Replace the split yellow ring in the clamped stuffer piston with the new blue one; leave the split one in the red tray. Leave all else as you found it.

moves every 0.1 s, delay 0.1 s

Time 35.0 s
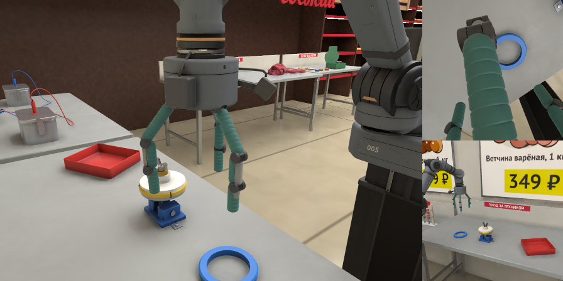C520 R498560352500600500439500579128e550466373

hold
B500497500
B500489500
B500477500
B499466500
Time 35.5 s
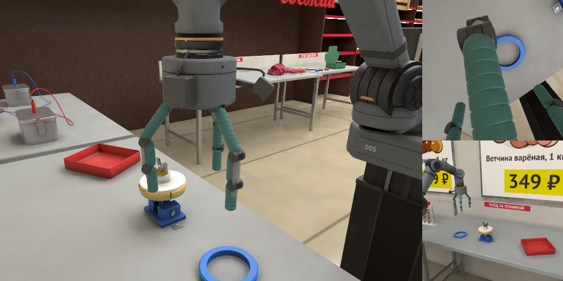C520 R496560354499600500439499579128e548466375

B499456500
B499449501
B499443501
B499438500
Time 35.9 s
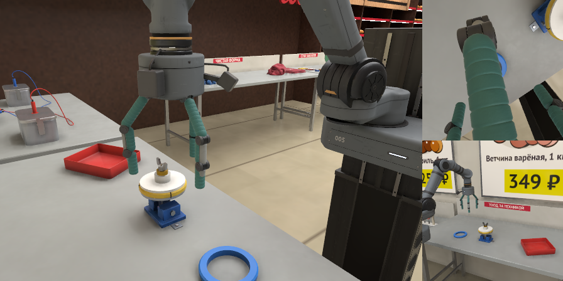C520 R484560371499600500439499579128e538466389

B499435500
B499435501
B498436501
B499440500
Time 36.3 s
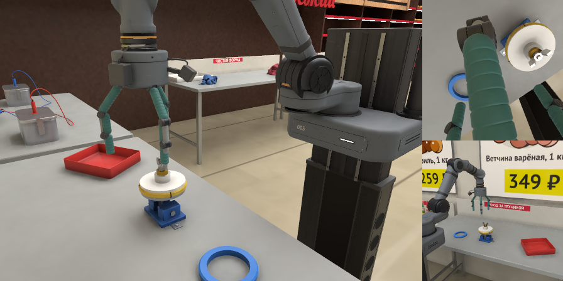C520 R467560394500600500439500579128e521466412

B500445500
B499452501
B499461501
B499471500
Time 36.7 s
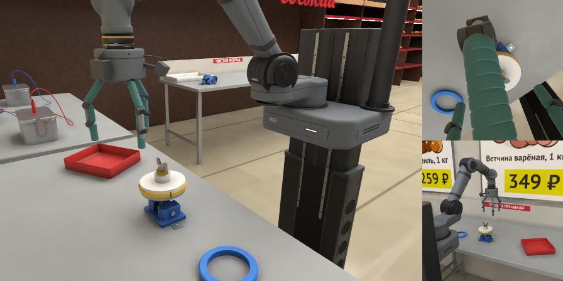C520 R453560412500600500439500579128e506466432

B499481500
hold
hold
hold
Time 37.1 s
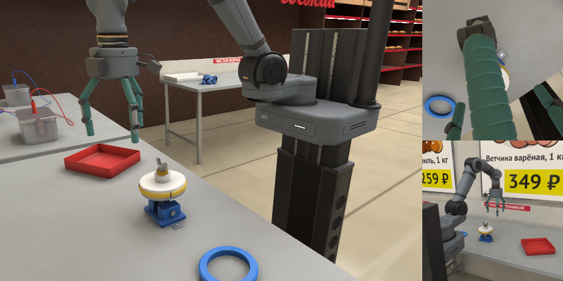C520 R449560418500600500439500579128e501466439

hold
hold
hold
hold
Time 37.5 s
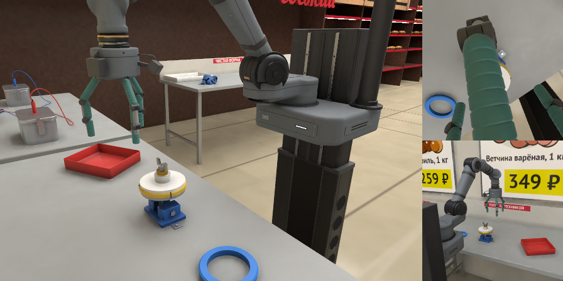C520 R449560417500600500439500579128e501466439

hold
R505502500500504500460
R511504499500509500460
R518506498500512500460
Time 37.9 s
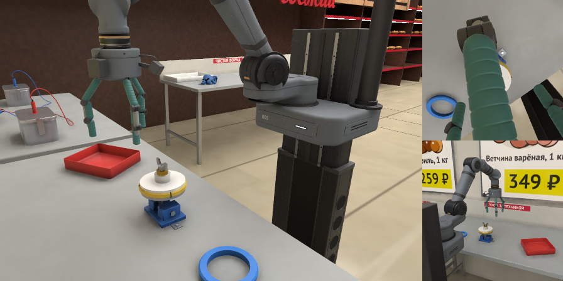C520 R451561417500600500444500583123e503466438

R523508498500514500460
R528510497500516500460
R530511497500517500460
R528511498500516500460
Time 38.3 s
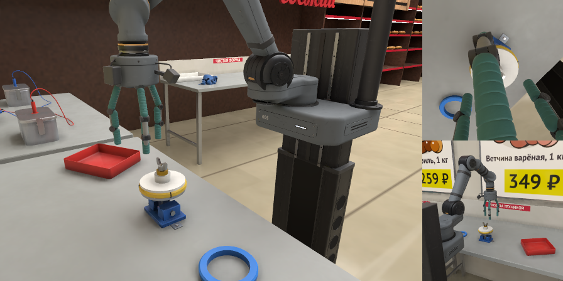C520 R461564416499600500462500593093e508463437

R524509498500514499467
R518507499501512499500
R512505499501510499500
R507502499500506500500
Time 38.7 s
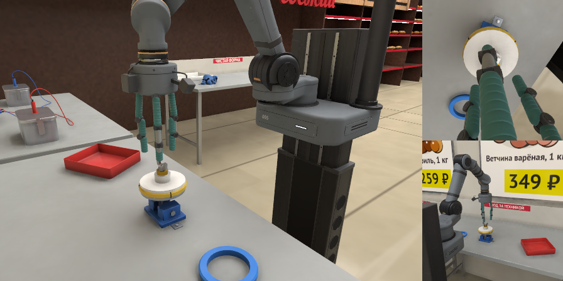C520 R471568415500600500482500598057e515461436

hold
R500500500
hold
hold
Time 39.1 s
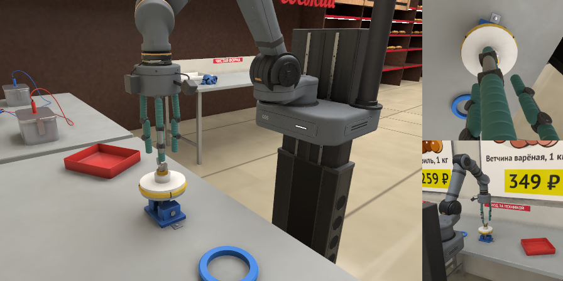C520 R472568415499600500486500599056e516461435

hold
R499509499500502500480
R499518499500504500500
R499521499500503499500
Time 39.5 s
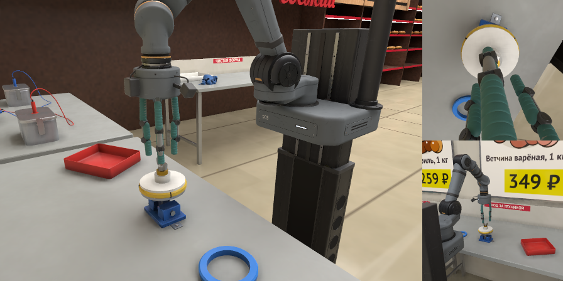C520 R472571415500600500488500599053e515462435

R499518499
R500510500
hold
hold
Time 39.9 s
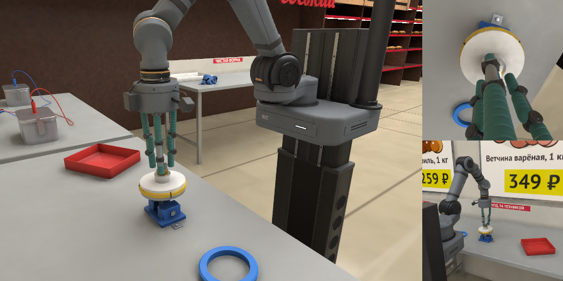C520 R471578414500600500489500599036e511464433

R500500500500500500472
hold
hold
hold
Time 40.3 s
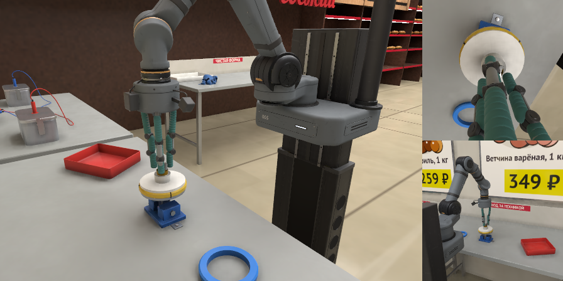C520 R471577414500600500489500599025e511464433

hold
hold
hold
hold
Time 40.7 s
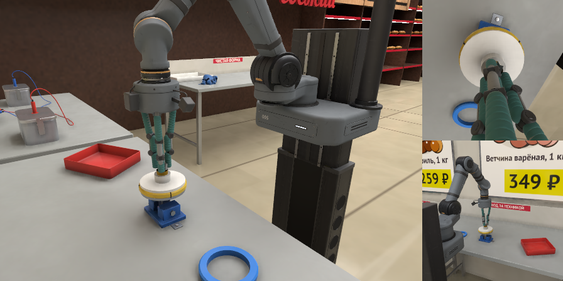C520 R472578415501600500489500599019e511464433

hold
hold
R500499500500491501500
R500499500500479501500
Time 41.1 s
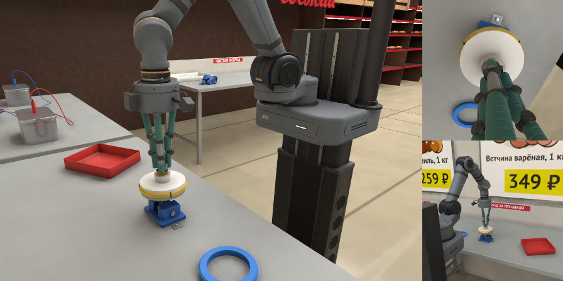C520 R472578415501600500488500599018e511464433

R500499500500465500500
R500499500500454500500
R500499501500451500500
R500499501499456500538
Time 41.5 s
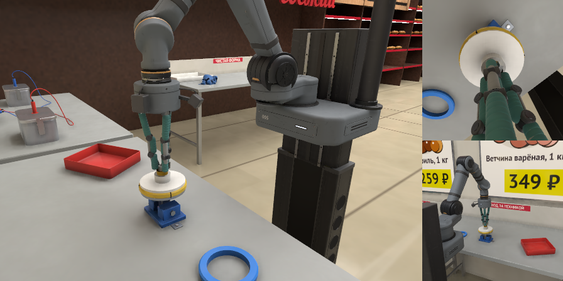C520 R472577415500600500437500577018e511464434

R500500501499474500500
R500500500500491500500
R501500500
hold
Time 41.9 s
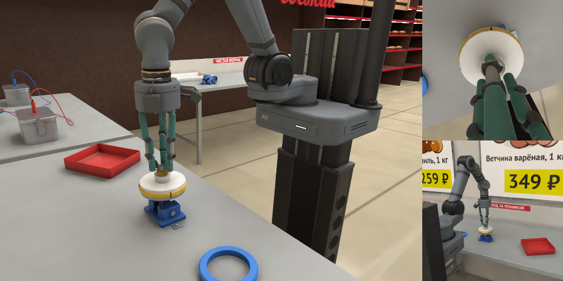C520 R472577415500600500415500553037e510463435

hold
hold
hold
R499500501
R496500508
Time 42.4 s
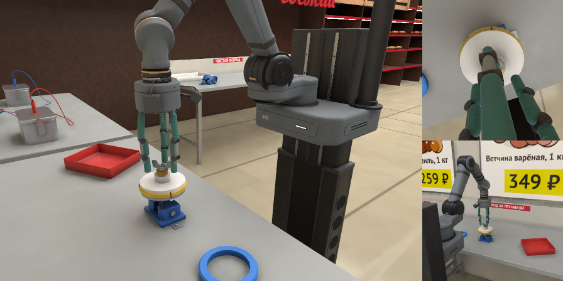C520 R472577415500600500415500553057e510463435

R492500516
R490500522500499500500
R488500524500498500500
R481500518500498500500
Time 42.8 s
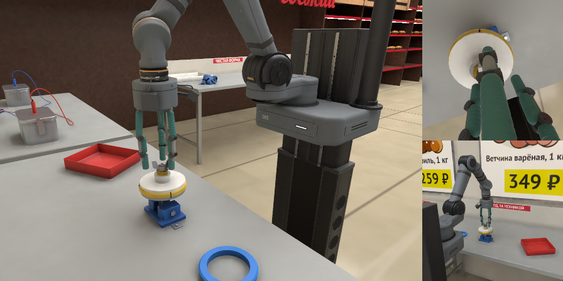C520 R469577420500600500415500553057e508463438

R474500508500498500500
R474500491500497500500
R481500478500497501500
R496500472500498501500
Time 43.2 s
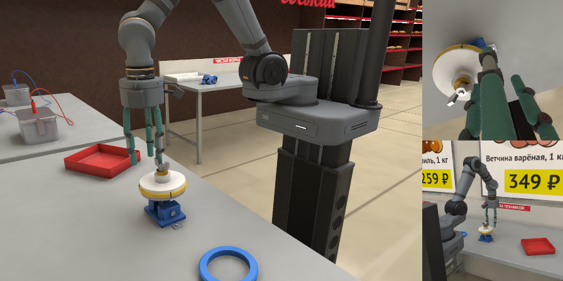C520 R460577424501600500413501549057e501466440

R511500472500498501500
R522499483500498501500
R528499496500498500500
R525499512500498500500
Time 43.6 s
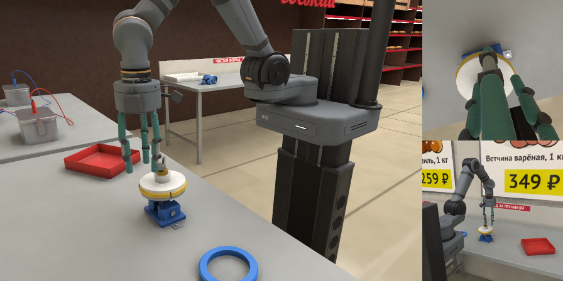C520 R462577414500600500411500546055e503466435

R515500524500498500500
R500500529500497499500
R486500526
R475500513501498499500
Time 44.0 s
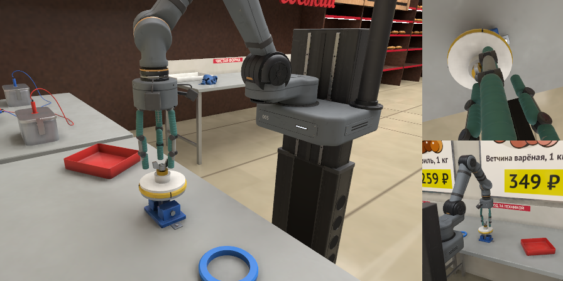C520 R469577421499600500410500543057e508463439

R471500498501497500500
R477500484500497500500
R488500474500498501500
R503500472500498501500
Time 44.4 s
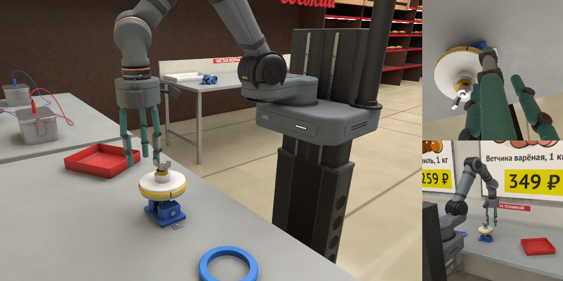C520 R458577421501600500408501539057e500466440

R517500476500498501500
R526500490500498500500
R528499504500498500500
R520499519500498500500
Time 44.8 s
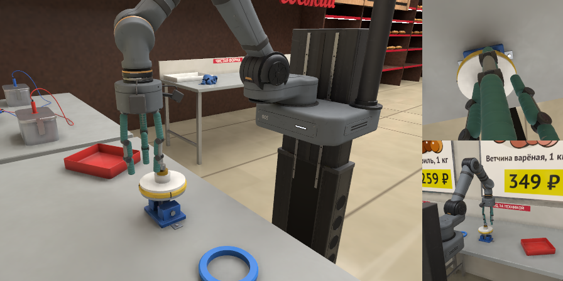C520 R465577413500600500407500536055e506465435

R509499527500497500500
R492500528500497499500
R479500521
R472500505500498499500
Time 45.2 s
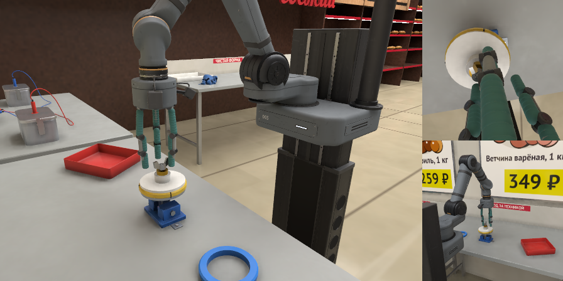C520 R468577421499600500405499532057e507463440

R472500490500497500500
R482500478501497501500
R496500471501498501500
R512500474500498501500
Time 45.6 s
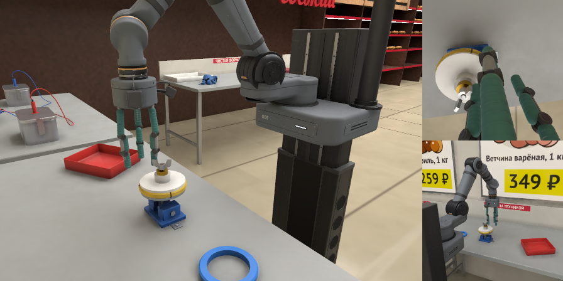C520 R457577419501600500404500529057e499467439

R523500483499498500500
R527499498499498500500
R525499512500498500500
R514500523500498500500
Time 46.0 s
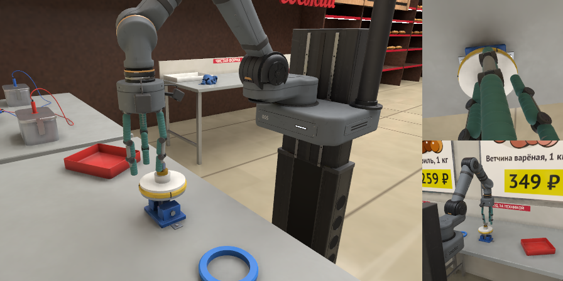C520 R465577412500600500403500526055e505465435

R500500529500497499500
R485500525500497499500
R474500514
R472500497501498500500
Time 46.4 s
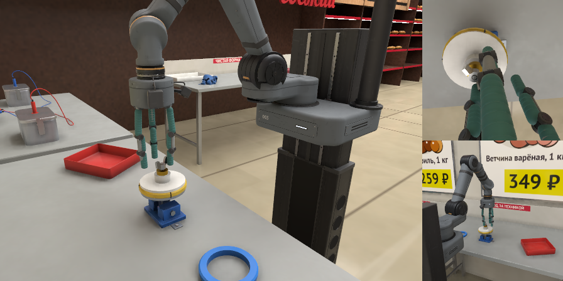C520 R466576422500600499402500522057e505463441

R476500483501497500500
R489500474500497501500
R503500471500497501500
R518500478500498501500
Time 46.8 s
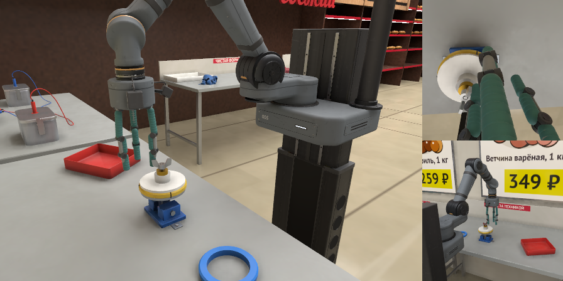C520 R457576417501600500402501518057e499467438

R526499489500498501500
R525499506500498500500
R519500517500498500475
R514500514e512493506
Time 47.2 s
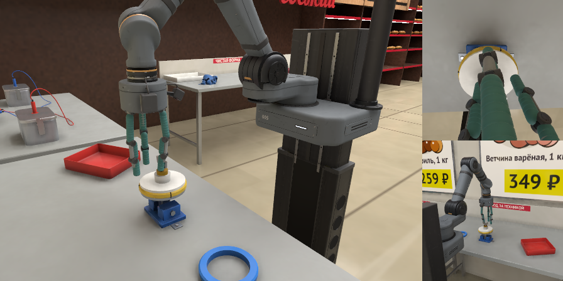C520 R466576412500600501401500515055e505465435

R512500504e510496500
R509500498500500499500e506498498
R505500498
R503500500
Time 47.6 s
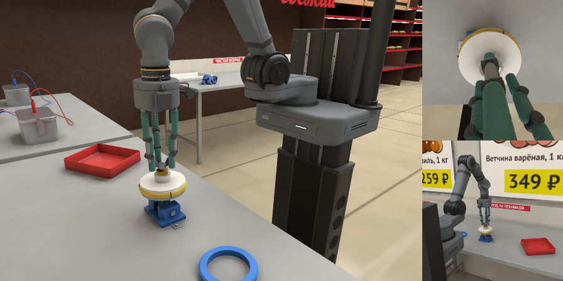C520 R471576415500600500401500514032e510463436

R501500501
hold
R500500500500500500484
hold
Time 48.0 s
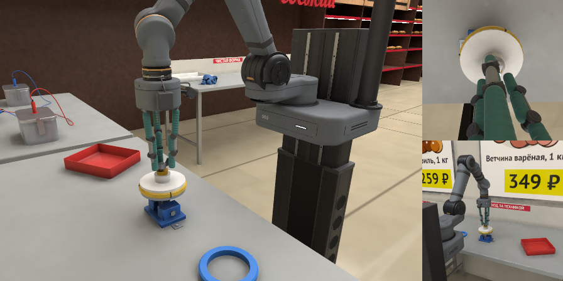C520 R472576415500600500401500514032e510462436

hold
hold
hold
hold
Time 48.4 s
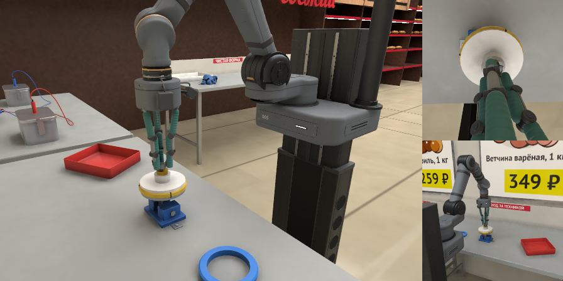C520 R472576415500600500401500514020e510462436

hold
R500498500
R500496500
R500496500
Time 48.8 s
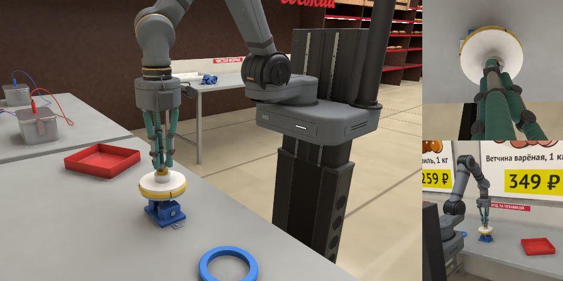C520 R472576415500600500401500514019e510462436

hold
hold
hold
R499492500
R498484502
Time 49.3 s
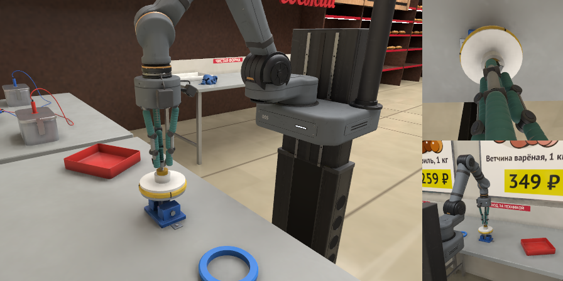C520 R472575415500600500401500514019e511462437

R492484507
R484489513
R473497521
R466505527
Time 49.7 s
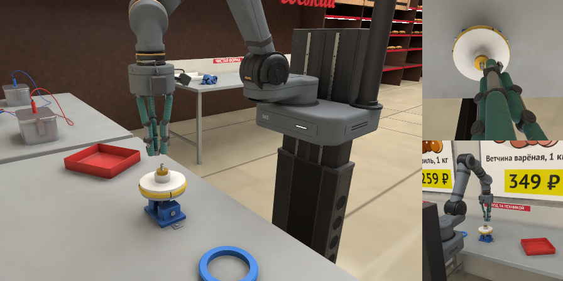C520 R467569419500600500401500514019e511461440

R463513529
R465520528
R471530524
R477538519
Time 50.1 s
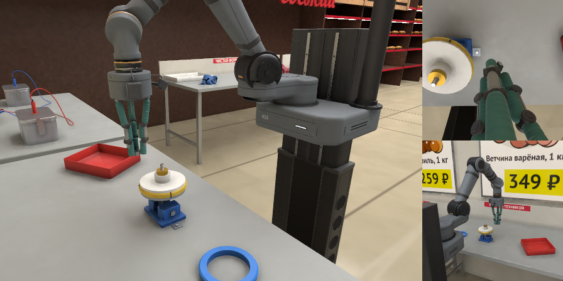C520 R452576431501600500401501514019e498465446

R484544512
R491547507
R496547502
R499543500
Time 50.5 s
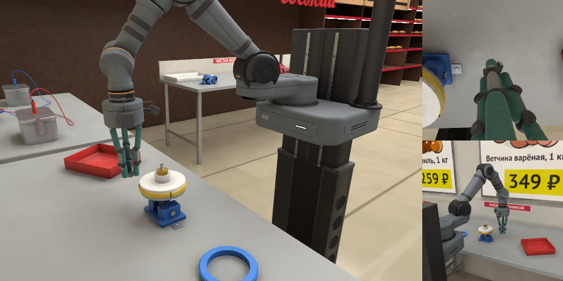C520 R445595437501600500401501514019e484476447

R501533499
R501522499
R501513500
R500508500500500500517
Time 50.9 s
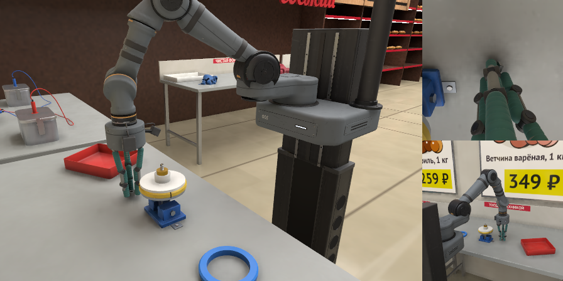C520 R445609437500600500401500514019e476485445

hold
hold
hold
hold
